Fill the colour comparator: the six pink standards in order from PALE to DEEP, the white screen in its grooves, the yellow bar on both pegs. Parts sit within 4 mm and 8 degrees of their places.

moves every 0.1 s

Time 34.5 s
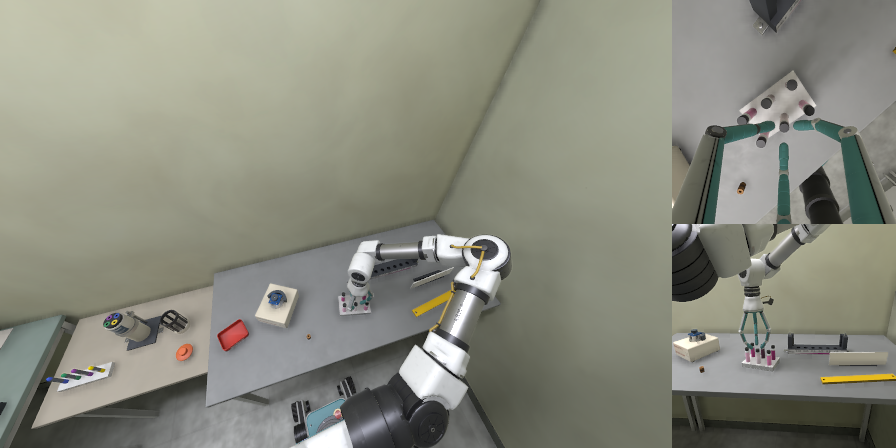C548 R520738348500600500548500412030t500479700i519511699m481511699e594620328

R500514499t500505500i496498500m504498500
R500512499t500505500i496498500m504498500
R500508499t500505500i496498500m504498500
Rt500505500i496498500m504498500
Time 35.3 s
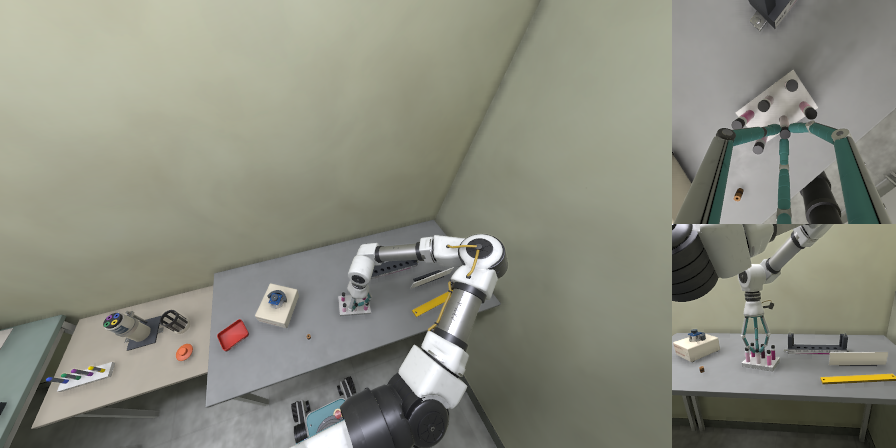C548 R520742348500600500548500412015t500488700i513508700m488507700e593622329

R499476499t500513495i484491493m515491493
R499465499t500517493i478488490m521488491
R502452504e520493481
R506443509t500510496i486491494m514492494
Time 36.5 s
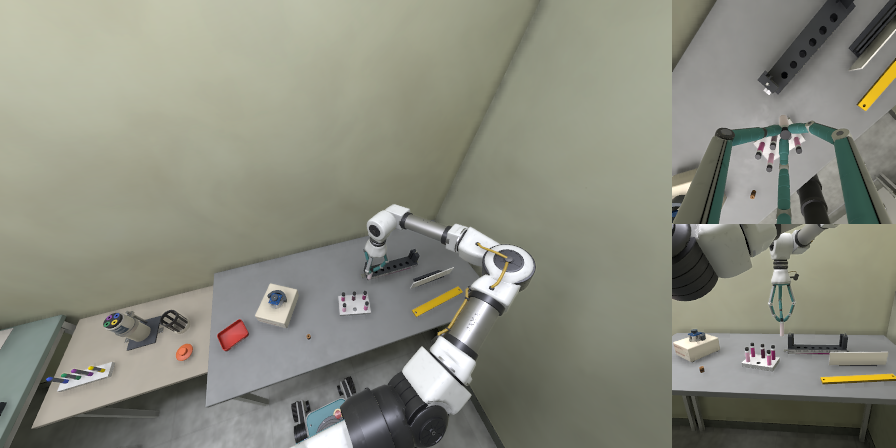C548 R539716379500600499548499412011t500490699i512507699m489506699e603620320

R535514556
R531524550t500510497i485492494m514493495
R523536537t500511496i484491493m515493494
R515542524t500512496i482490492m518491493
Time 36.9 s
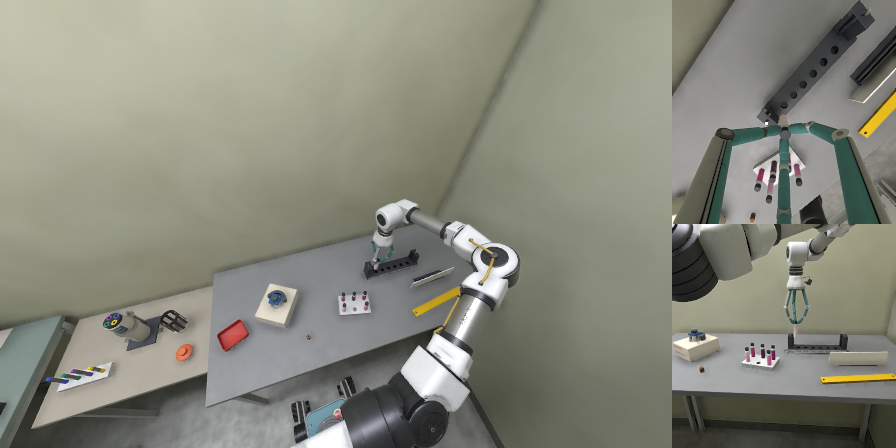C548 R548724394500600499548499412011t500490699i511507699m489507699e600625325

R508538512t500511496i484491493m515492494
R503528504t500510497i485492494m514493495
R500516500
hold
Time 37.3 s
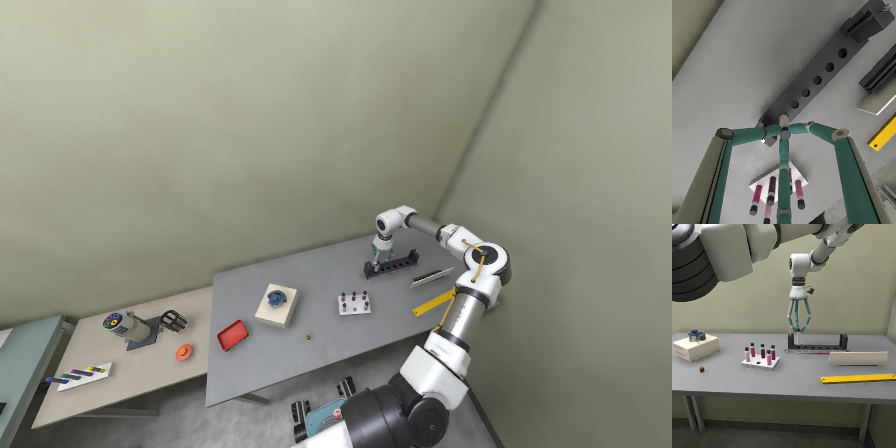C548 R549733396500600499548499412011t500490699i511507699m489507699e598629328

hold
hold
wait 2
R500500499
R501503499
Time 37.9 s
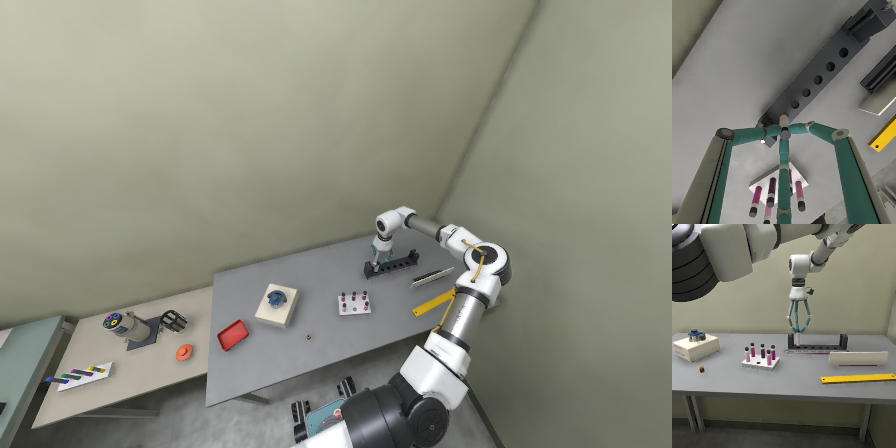C548 R549734396500600500548500412011t500490699i511507699m489507699e598629328

R501508499
R500511498
R499514499
R499515499
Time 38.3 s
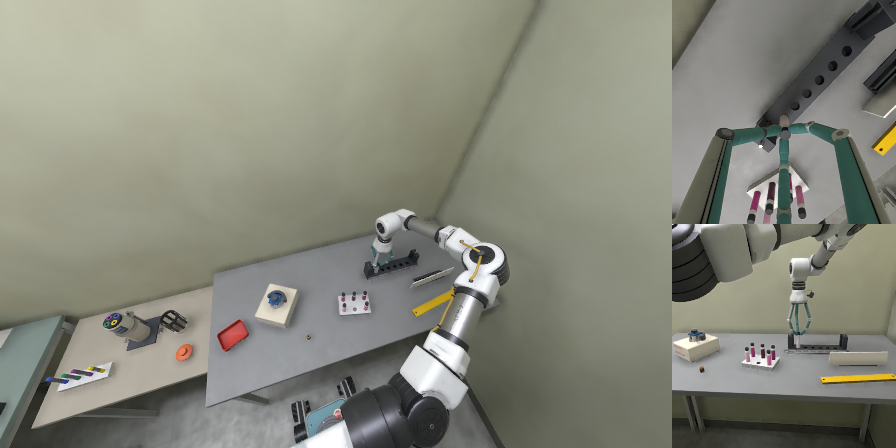C548 R550738396500600500548500412011t500490699i511507699m489507699e598630329

R499515500
R499513500m515493494
hold
hold
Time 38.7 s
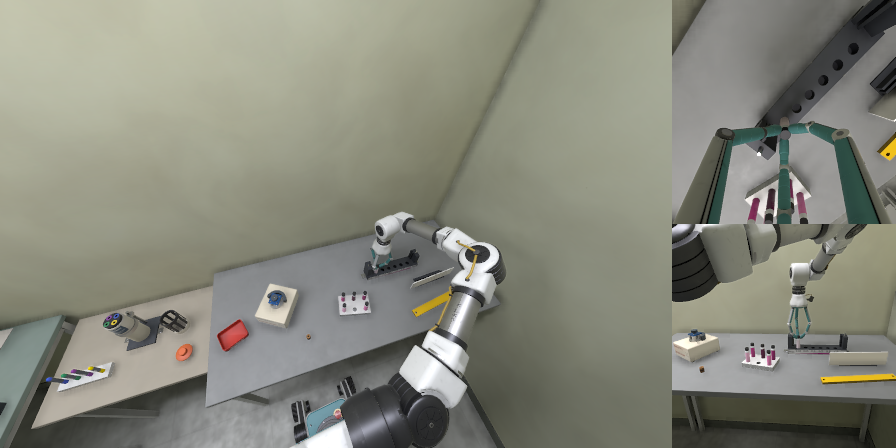C548 R550742396500600500548499412011t500490699i511507699m489507699e597631330

hold
hold
R500500498t500507498i488494496m512495496
Rt500502500i496498499m504498499
Rt500499500i501500500m499500500
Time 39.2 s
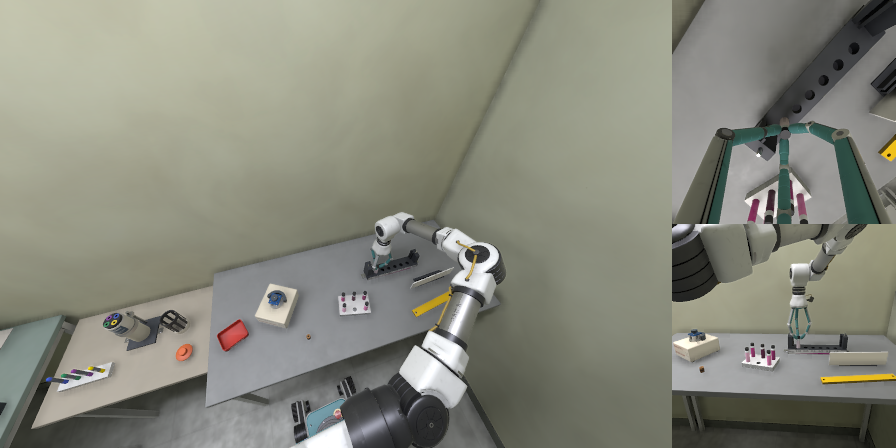C548 R550742396500600500548500412013t500489699i512508700m489507699e597632330

R499498499i501501500m499501500
R499494499t500498500i501501500m498501500
R498487498t500498500i502501500m498501500
R496474495t500493500i505502500m496503500e506496494
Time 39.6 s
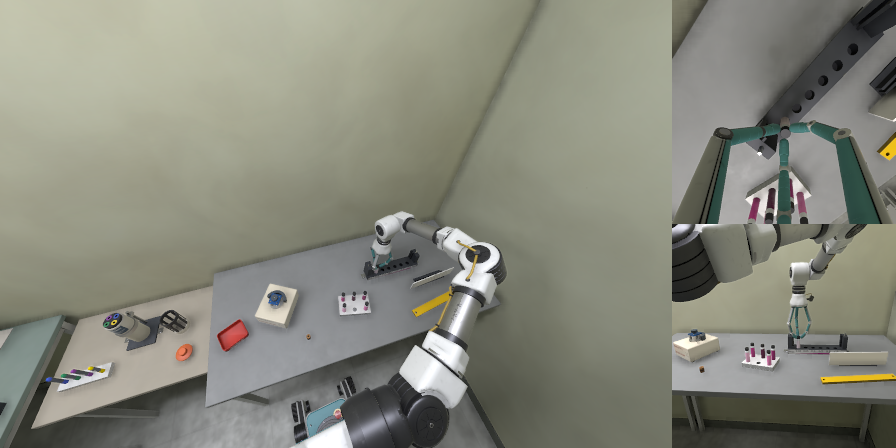C548 R550741396500600500548500412017t500487699i514509700m486508699e597631330

R492465489t500491500i506503500m495503500
R481465476i504502500
R469473463m497501500
R460484453
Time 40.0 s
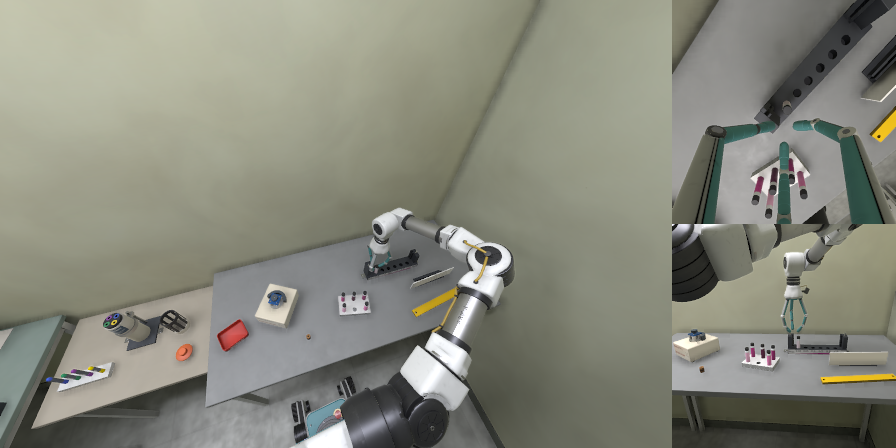C548 R543731389500600500548500412031t500478699i519511700m481511699e599627327

R456493448
R455499446e496492500
R455502445
R454502445
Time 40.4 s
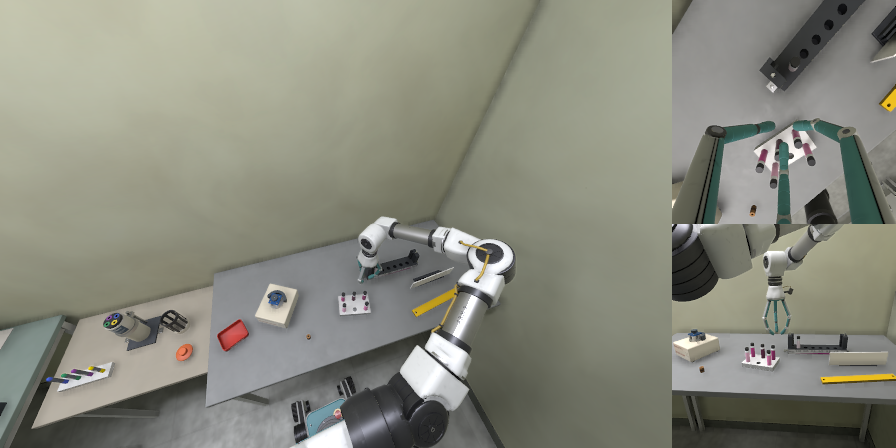C548 R531731375501600500548500412031t500478699i519511700m481511699e597623326

R454502445
R454503445
R455504445
R459507450e474491512
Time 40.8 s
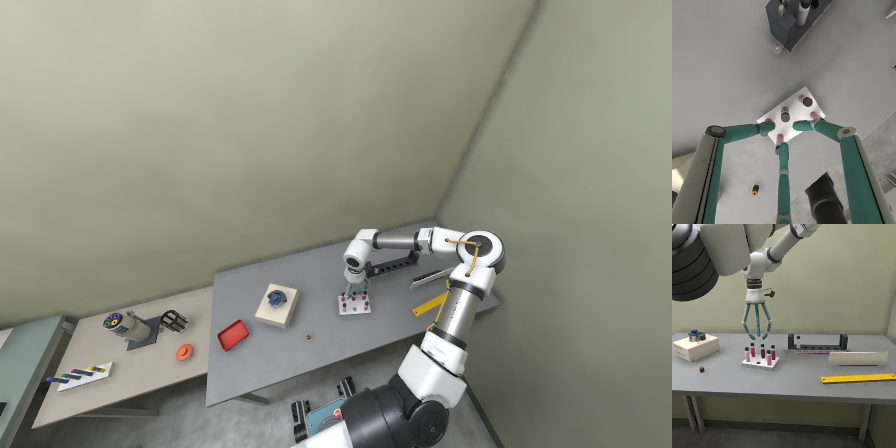C548 R515732357501600500548500412031t500478699i519511700m481511699e589618329

R465510457
R476514471
R487514483
R495511493
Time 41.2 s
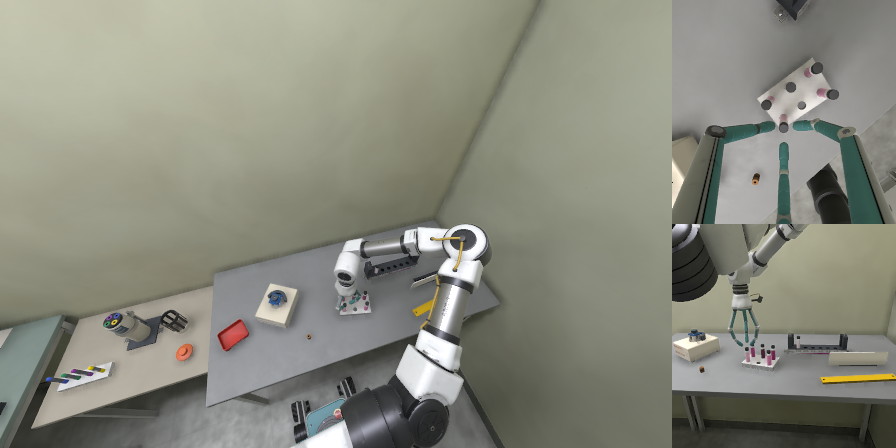C548 R508736348501600500548500412031t500478699i519511700m481511699e582616333

hold
hold
hold
hold
R500506499t500503500i497498500m502499500
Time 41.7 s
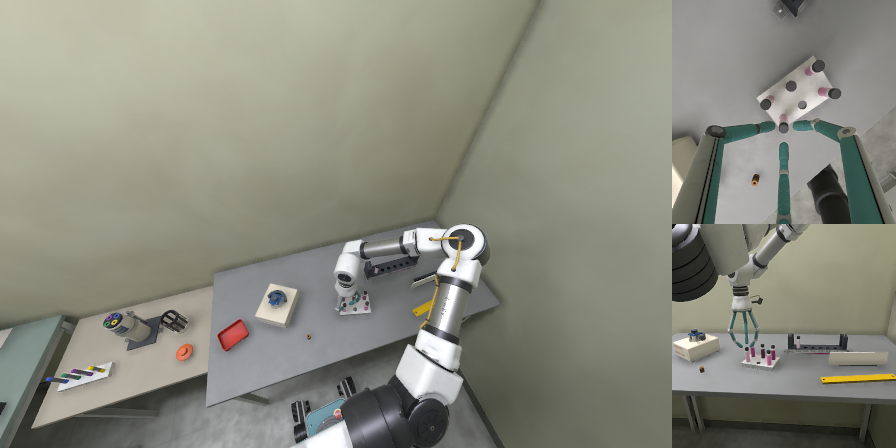C548 R508738348500600500548500412031t500478699i519511700m481511699e581616334

R500512499t500505500i495497500m504498500
R500515499
R499513499t500505500i495497500m504498500
Rt500505500i495497500m504498500
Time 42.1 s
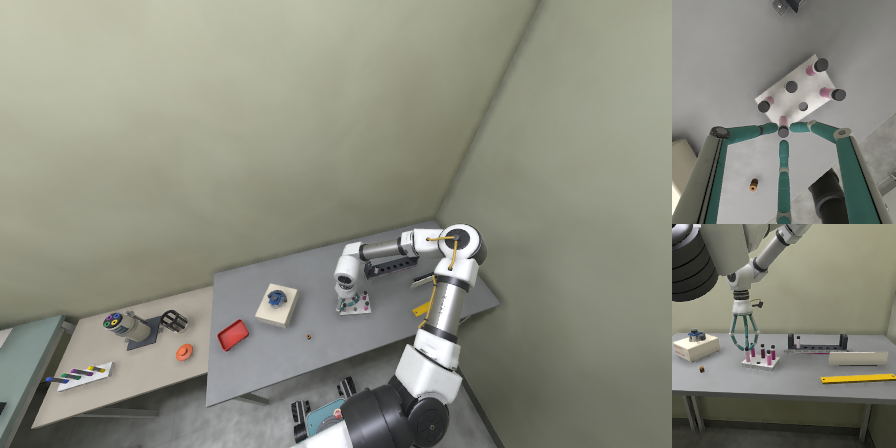C548 R508742348500600500548500412021t500483699i514508700m485509699e580618335

Rt500505500i495497500m504498500
Rt500505500i495497500m504497500
Rt500501500i498499500m501499500
R500494499t500506498i491495496m509495497
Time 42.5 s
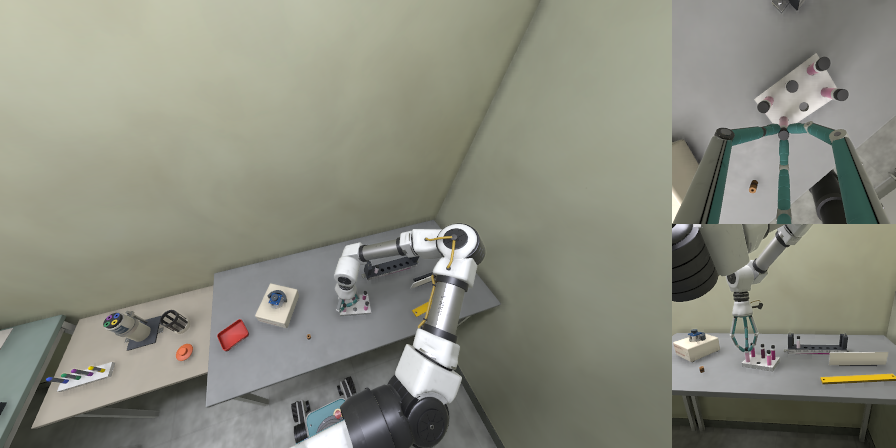C548 R508743348500600500548500412014t500487700i511506700m487508700e579618336

R500487499t500513495i483490492m516491493
R500474499t500517493i479487489m521488490
R500462500i480488491
R505450505t500515494i480488491e526489480
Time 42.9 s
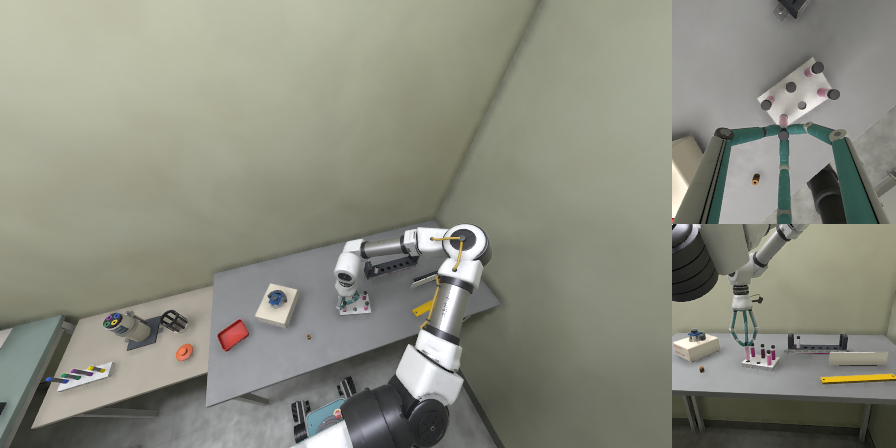C548 R508735348500600500548500412011t500489699i509506699m488507699e581615333

R513443512e533492476
R525447523
R535456534
R543471542
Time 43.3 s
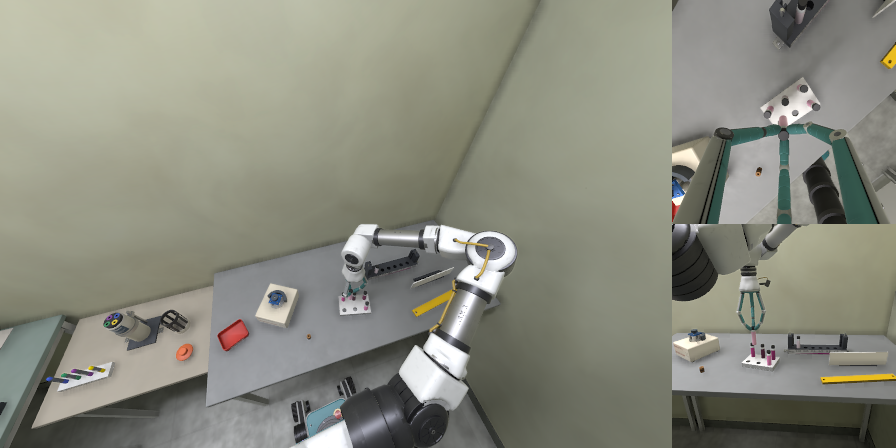C548 R516719356500600500548500412011t500489699i509505699m488507699e592614326

R547483548
R550491550
R551494551e524521491
R551495551
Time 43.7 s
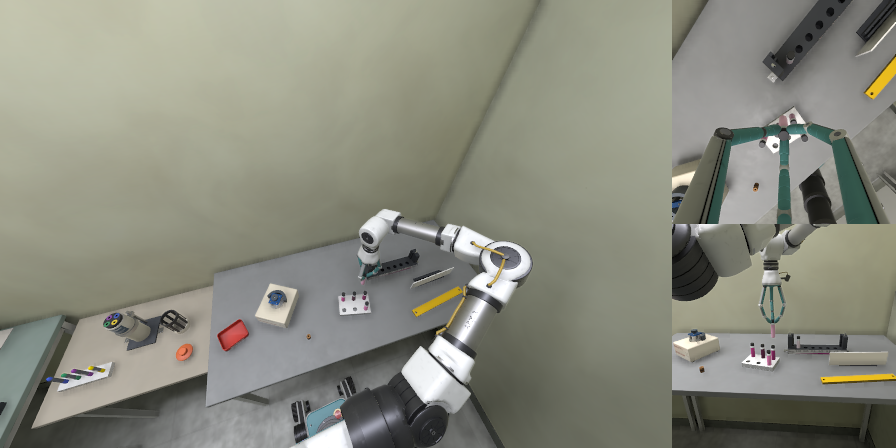C548 R530716370500600499548500412011t500489699i509505699m489507699e600618321

R552495551
R551496551
R550500550
R547511547
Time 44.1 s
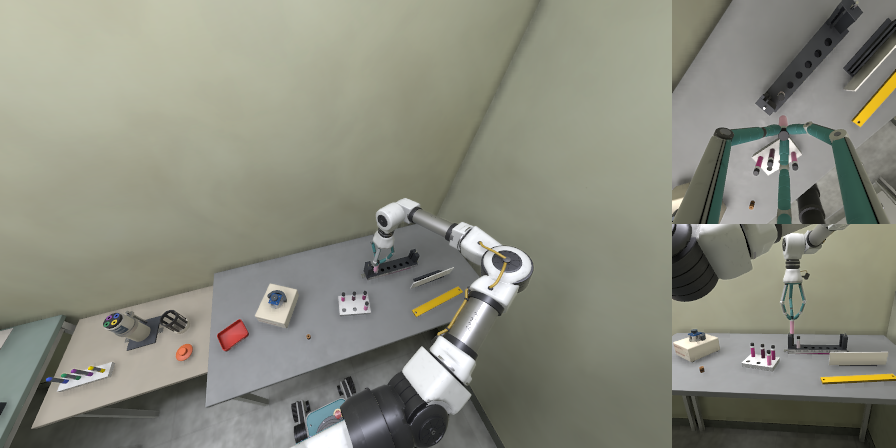C548 R548716388500600499548499412011t500489699i509505699m489507699e603623321

R543525542i480489491m519487491
R532539531
R521546519e498523512
R510541509t500512496i483490493m517489493
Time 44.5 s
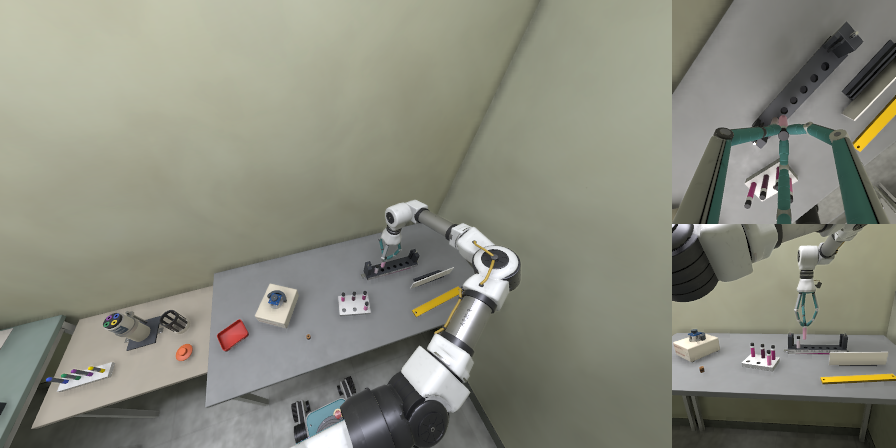C548 R558728398500600499548499412011t500489699i509506699m488507699e602628324

R504530503t500510497i487492494m514491494
R501517500
hold
Ri486492494
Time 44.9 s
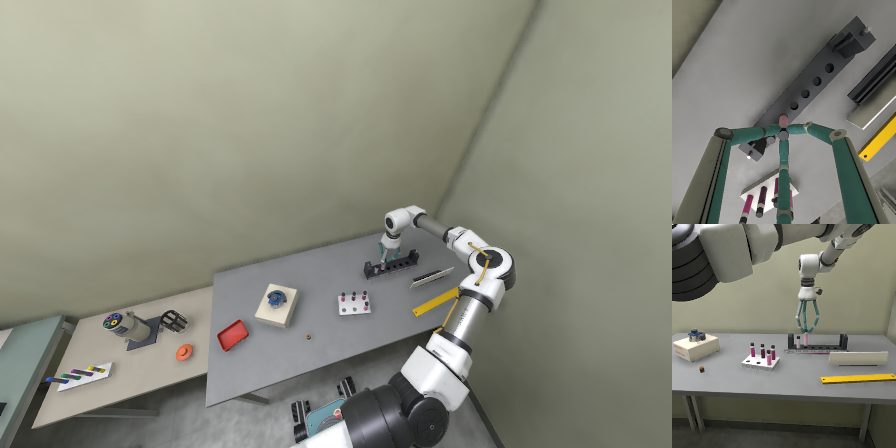C548 R559734399500600500548500412011t500488699i509506699m488507699e601631326

hold
hold
R499501498
R499504498
R499508498
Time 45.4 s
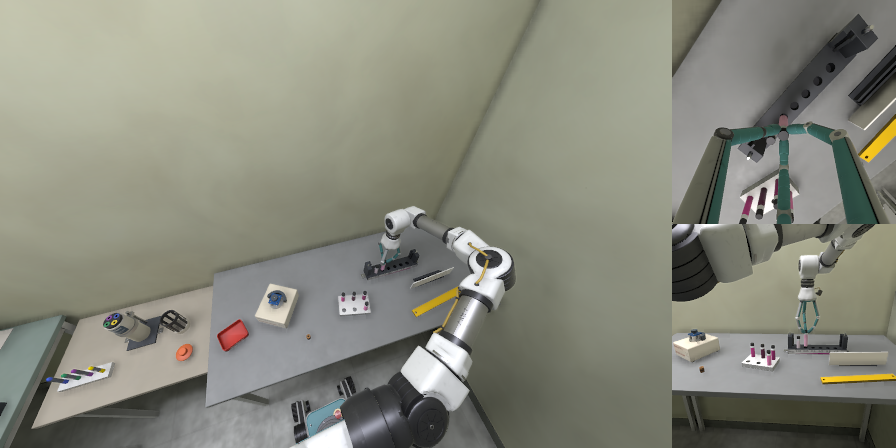C548 R558735399500600500548500412011t500488699i509506699m488507699e601631326

R499511498
R499514498
R499515499
R499514499
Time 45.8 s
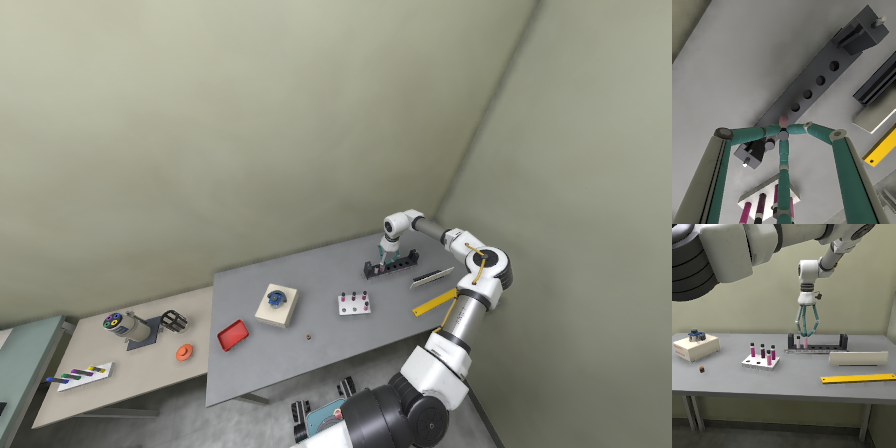C548 R558740399500600500548500412011t500488699i509506699m488507699e601633327

R500512499
hold
R500503498
hold
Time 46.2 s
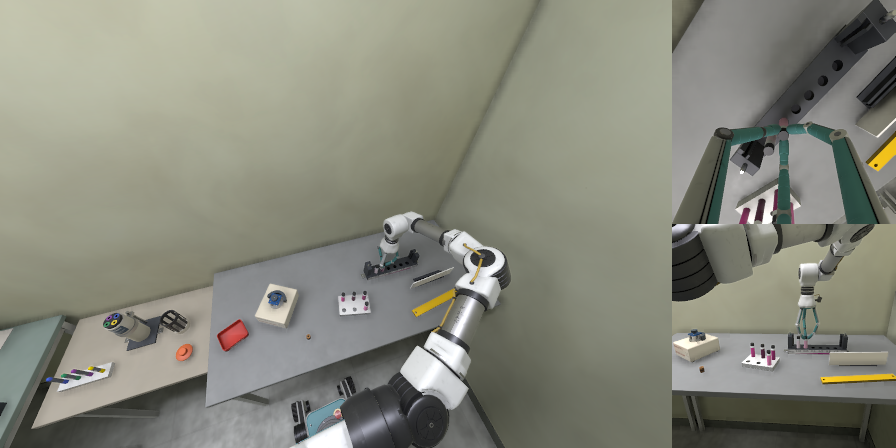C548 R559743399500600500548500412011t500488699i509506699m488507699e600634328

R499499498
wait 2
R499499499t500505498i493496497m507495497
Rt500499500i500500501m500500501
R499500498i501500500m499500500
R499499498t500499500i501501500m499501500
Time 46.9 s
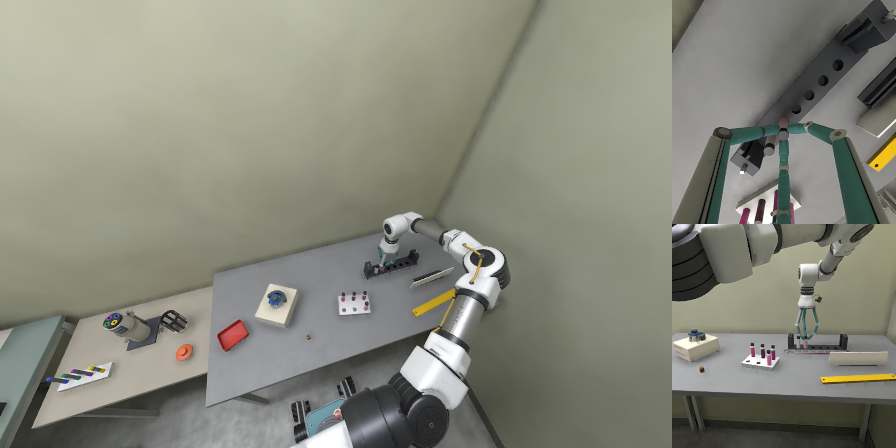C548 R558743399500600500548500412015t500486699i511506700m487508700e600634328

R500495498t500498500i502501499m498501499
R499488497t500497500i502501500m498501500
R496479491t500492500i508505500m494504500
R490473481i507504500m496503500
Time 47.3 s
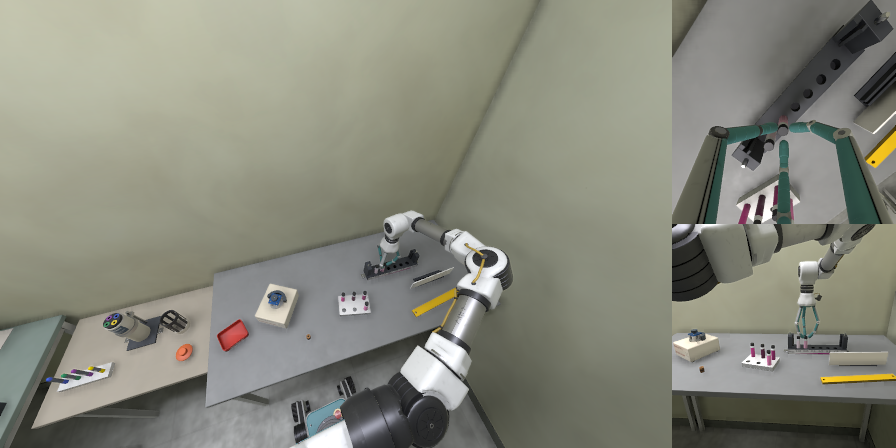C548 R558740398500600500548500412026t500480699i516509699m482510699e601633327

R482475466m497502500e516493483
R475482452i502501500e518497482
R470489442e519498481
R468493438
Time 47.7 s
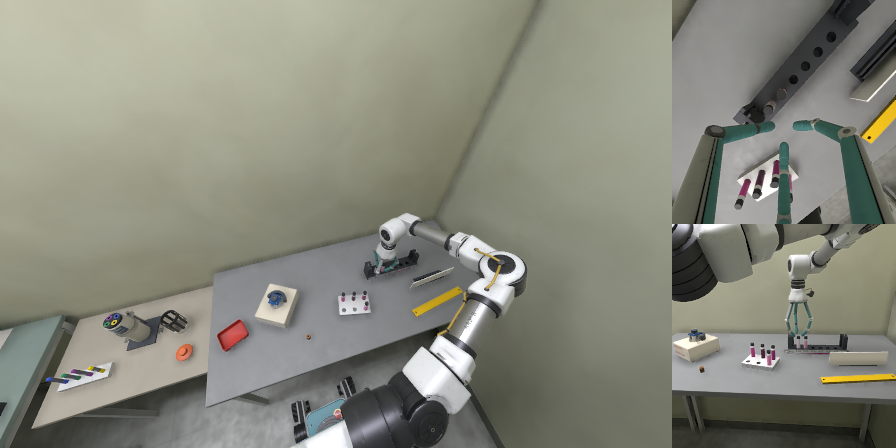C548 R550734384500600500548500412031t500478699i519511699m481511699e605630322

R467495437
R467496436
R467497436
R468498437
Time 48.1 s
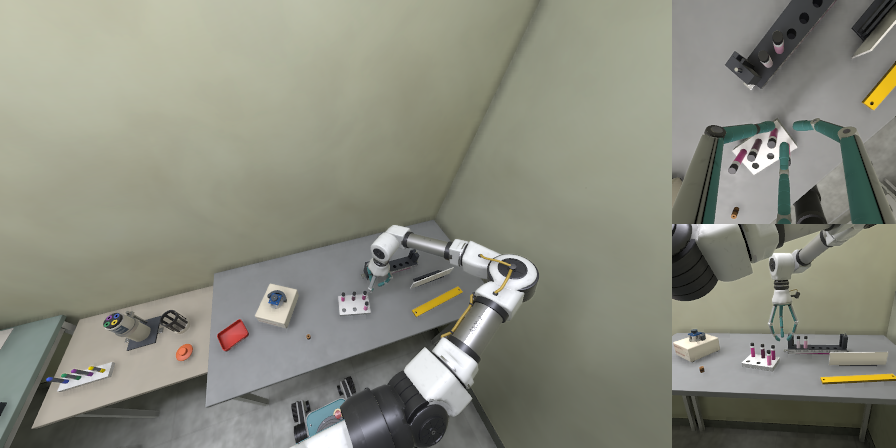C548 R540733365500600501548500412031t500478699i519511699m481511699e608628318

R471502442
R474505451e500500501
R482510466e499503503
R490512481
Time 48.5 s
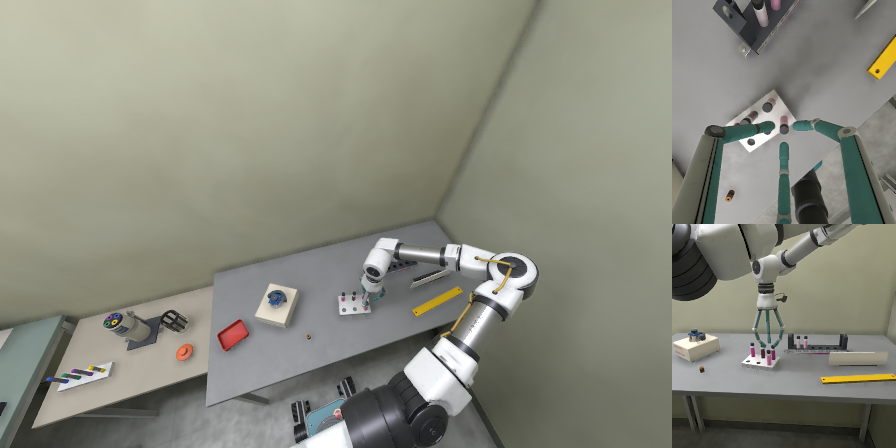C548 R533735351500600500548500412031t500478699i519511699m481511699e608627319

R496510492
hold
hold
hold
hold
